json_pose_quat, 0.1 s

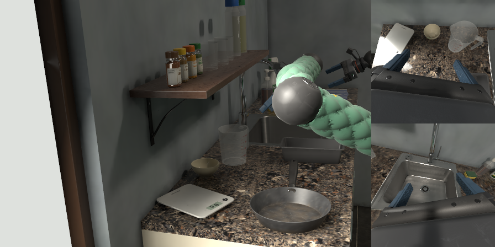R 844 -63 260, 66 63 -42, 75 -53 39, 110. L 524 500 266, 42 55 -72, 63 -75 -20, 110. Camera -785 1379 665, 89 -37 -27, -40 -91 -7
{"right": {"position": [0.844, -0.063, 0.260], "rotation": [0.087, -0.693, -0.477, -0.533], "gripper": 0.110}, "left": {"position": [0.524, 0.500, 0.266], "rotation": [0.212, -0.885, -0.280, -0.305], "gripper": 0.110}}

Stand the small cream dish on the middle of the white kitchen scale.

{"right": {"position": [0.845, -0.063, 0.260]}, "left": {"position": [0.513, 0.511, 0.261], "rotation": [0.238, -0.869, -0.311, -0.302]}}
